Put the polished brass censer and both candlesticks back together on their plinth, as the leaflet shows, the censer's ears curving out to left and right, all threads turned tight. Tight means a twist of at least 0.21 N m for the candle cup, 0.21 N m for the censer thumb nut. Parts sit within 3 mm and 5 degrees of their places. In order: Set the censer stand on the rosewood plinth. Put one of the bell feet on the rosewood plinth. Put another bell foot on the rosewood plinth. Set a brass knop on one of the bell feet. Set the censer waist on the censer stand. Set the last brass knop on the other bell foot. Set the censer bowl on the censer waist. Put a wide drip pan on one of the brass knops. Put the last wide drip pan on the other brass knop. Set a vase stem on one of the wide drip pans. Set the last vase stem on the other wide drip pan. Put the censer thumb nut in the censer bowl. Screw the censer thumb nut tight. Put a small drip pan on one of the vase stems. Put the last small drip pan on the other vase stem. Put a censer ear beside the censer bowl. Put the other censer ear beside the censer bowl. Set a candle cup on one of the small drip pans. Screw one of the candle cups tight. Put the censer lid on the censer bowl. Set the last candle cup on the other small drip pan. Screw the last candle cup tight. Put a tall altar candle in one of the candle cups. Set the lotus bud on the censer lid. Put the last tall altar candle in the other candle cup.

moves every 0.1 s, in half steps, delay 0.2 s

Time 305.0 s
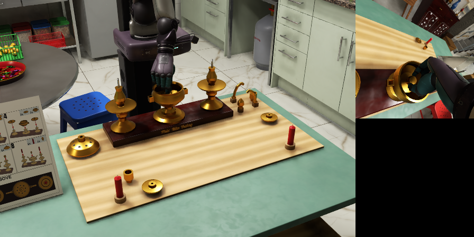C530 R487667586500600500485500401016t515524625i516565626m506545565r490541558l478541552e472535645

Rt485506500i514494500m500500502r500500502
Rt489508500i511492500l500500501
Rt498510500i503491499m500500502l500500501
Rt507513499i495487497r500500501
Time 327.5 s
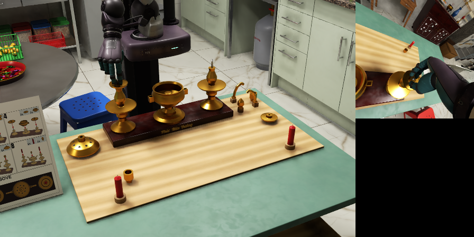C530 R446645568500600500497500400012t515532624i524559626m506561625r490543556l478542551e434536662

R518452503t500497500i500504500m500504500
R553448509t500494500i500509500m500506500r500499501l500500501e531486532
R589464516500498500500t500488500i500515500m500512500r500498504l500498504e562480519
R615496518l501497504e576480497
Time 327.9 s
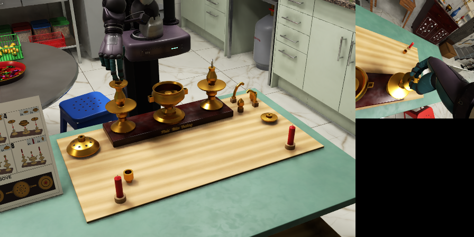C530 R450639569500600500496500400020t515529624i524563626m506564625r490543556l478542551e436535666

R623520518i499507500r500498506l501499503e561488476
R621534517500498498500r500500504l501498503e547494462
R617536519r500500504l501498503e535500453
R617538519r500501503l501499503
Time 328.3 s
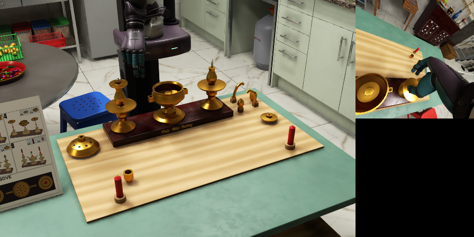C530 R471641572500600500497500400040t515520624i524575626m506574625r490541562l478540555e447532663

R619538519r500500502
R623540518500498500500r500500502
R625540518l500500501
R625540518r500499501l500500501
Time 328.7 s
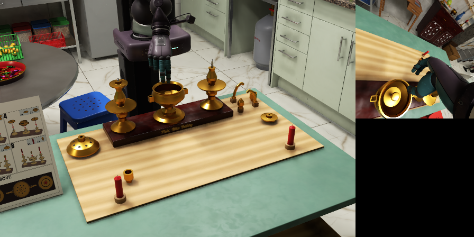C530 R489647575500600500498500400041t515519624i524575626m506574625r490541565l479539558e450533655

R624540520
R622538520
R622540520500498500500
R622540520
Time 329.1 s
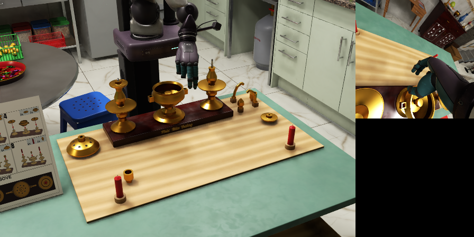C530 R515655578500600500499500400041t515519624i524575626m506574625r490540566l479539559e457540633

R622540520
R622542522498498498500e584562427
R620544521e588566436
R618548521
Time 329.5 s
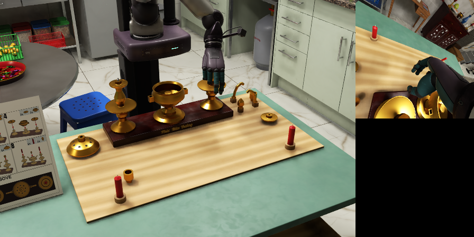C530 R537663581500600500500500400041t515519624i524575626m506574625r490540566l479539559e471550619

R619550519500498500500
R617552519
R615556518500498500500
R613556518
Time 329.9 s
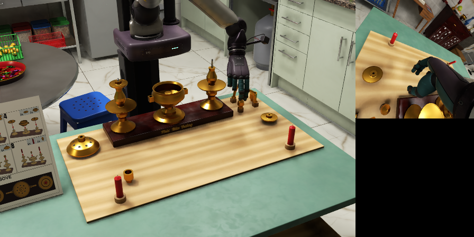C530 R559672584500600500501500400041t515519624i524575626m506574625r490540566l479539559e488563610

R609558517498498498500
R585554515
R551550511
R522534504
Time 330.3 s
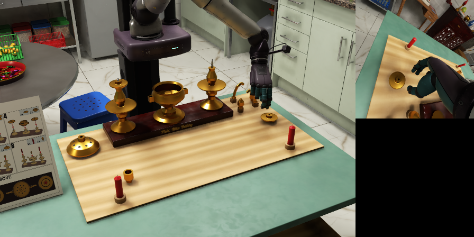C530 R578682587500600500502500400041t515519624i524575626m506574625r490540566l479539559e505576609

hold
R500504500
hold
hold
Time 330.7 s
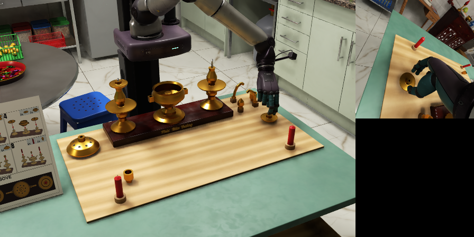C530 R581687588500600500502500400041t515519624i524575626m506574625r490540566l479539559e509580609

R498498502
hold
R496498501
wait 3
R494512499t500505500i500493499m500496500
R494526499
R494534501t500505500i500494500m500496501
